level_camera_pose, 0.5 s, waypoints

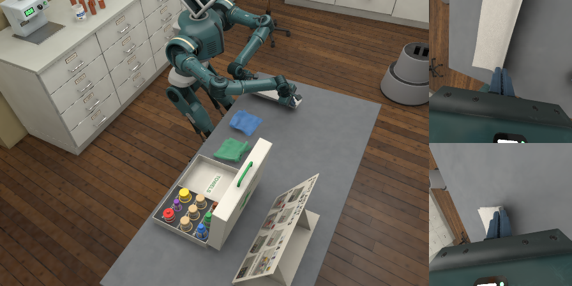R 311 1287 1416, 39 88 27, -46 44 -77, 2. L 100 1289 1548, 39 88 26, -45 43 -78, 2. Base. Camera 1343, -6 74 67, 100 8 0
R578822604539588527454544423002 L525822637539588526455543422002 B500500500

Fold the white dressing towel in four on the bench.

R574826598539588526454544423001 L521827631539588527455544422000
